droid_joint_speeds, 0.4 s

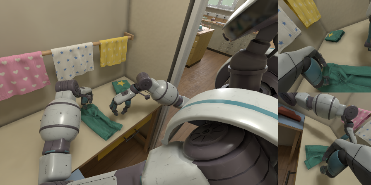R joints 39 27 -31 126 44 -79 -7, 545 -8 889, 5 8 -100, 55 83 9, 20, tips 22 38 153, 30 78 155, 6 78 155. L joints 59 32 -39 97 59 -69 -17, 743 91 881, 3 -4 -100, -58 81 -5, 38, tips 21 -29 153, 30 -87 155, 6 -87 154. Torso joints 493. Base. Camera 114 414 1526, 46 -64 -61, -75 -65 12

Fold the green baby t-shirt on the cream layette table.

[0.01, 0.00, -0.09, -0.03, 0.10, 0.04, -0.18, 0.83, 0.000, 0.000, 0.000, 0.000, 0.000, 0.000, 0.000, 0.000, 0.000, -0.06, -0.07, 0.02, 0.10, -0.51, -0.05, 0.70, 0.68, 0.000, 0.000, 0.000, 0.000, 0.000, 0.000, 0.000, 0.000, 0.000, 0.000, 0.000, 0.000, 0.000]
